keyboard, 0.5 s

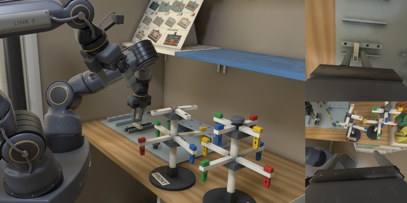R -86 192 840, 38 83 40, 72 0 -69, 110. L -70 522 1520, -13 98 17, 81 0 59, 30. Base. Camera 597, 0 28 96, 100 -2 0

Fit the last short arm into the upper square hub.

L> f31 x21
